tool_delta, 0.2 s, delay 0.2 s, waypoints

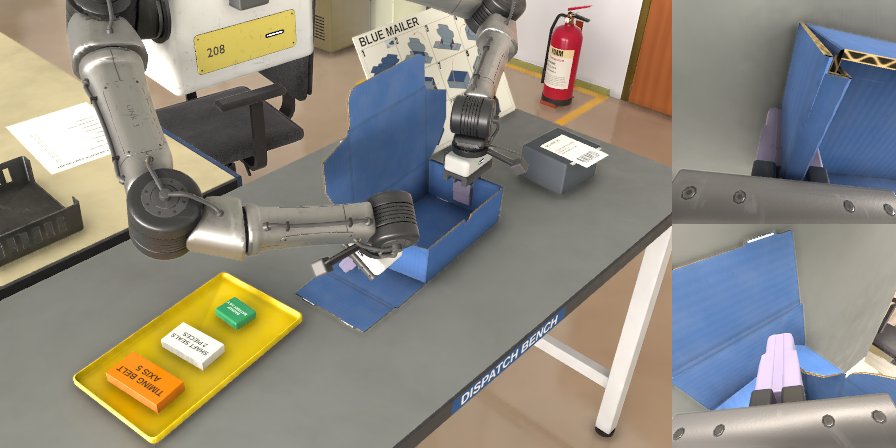R 13 761 964, -34 81 49, -65 -57 50, 0. L 243 796 1213, 0 100 0, -65 0 -76, 8. Base. Camera 1648, -1 58 81, 100 2 0

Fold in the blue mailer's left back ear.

R489533529496492500500 L499500500500499499492 B500500500
